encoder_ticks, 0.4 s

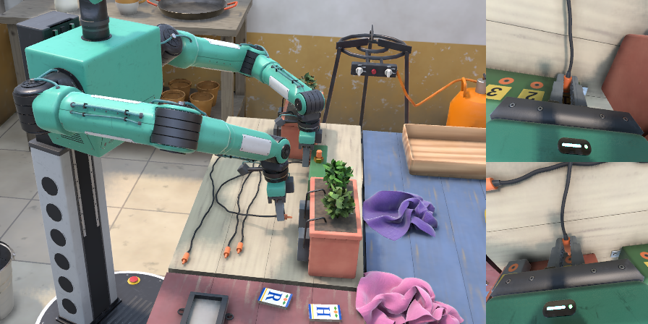R joints 96 1 -120 85 -87 57 -120, 572 90 52, 12 6 -99, -40 92 1, 13. L joints 38 64 -48 108 69 -90 56, 505 408 45, -1 1 -100, -35 94 1, 13. Torso joints 660. Base. Camera 1200 -1263 1066, -42 76 -50, 87 49 1
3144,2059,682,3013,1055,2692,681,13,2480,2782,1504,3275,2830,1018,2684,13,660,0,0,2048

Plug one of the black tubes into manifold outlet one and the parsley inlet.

3147,2061,681,3019,1053,2691,686,0,2474,2791,1510,3289,2833,1027,2689,26,659,1,0,2047
